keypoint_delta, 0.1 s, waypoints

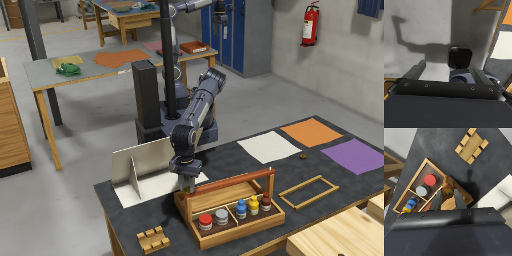R -56 853 1104, 0 100 -1, -93 1 38, 29. L 145 577 2228, 0 100 0, 40 0 -92, 110. Base. Camera 1060, -2 48 88, 100 4 0

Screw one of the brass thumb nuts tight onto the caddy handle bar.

R500501500487500488512499511 L500500500 B500500500
